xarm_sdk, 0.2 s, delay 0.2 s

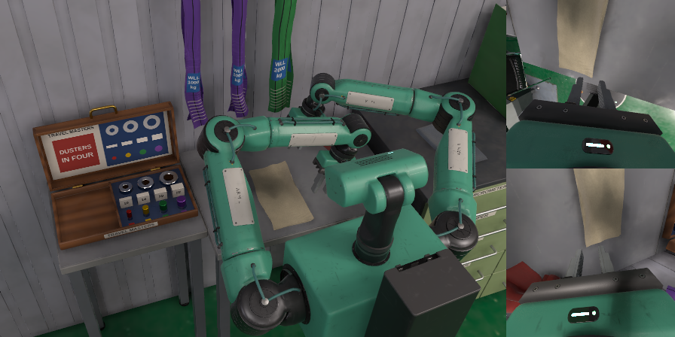R 611 -111 99, 2 34 -94, 6 94 34, 30. L 416 -99 101, 2 35 -94, -8 -93 -35, 30. Base. Camera -528 555 1282, 65 -30 -70, -40 -92 3
right.set_servo_cartesian([611.1, -111.0, 99.1, 160.1, -0.2, 176.2])
right.set_gripper_position(230)
left.set_servo_cartesian([415.9, -98.9, 100.6, -159.7, 0.5, -4.5])
left.set_gripper_position(229)
base.move(0.0, 0.0, 0.0)

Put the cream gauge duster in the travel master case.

right.set_servo_cartesian([605.4, -111.7, 97.9, 161.6, -1.9, 169.4])
right.set_gripper_position(253)
left.set_servo_cartesian([422.5, -80.2, 98.5, -161.9, -0.2, -12.0])
left.set_gripper_position(268)
base.move(0.0, 0.2, 0.0)
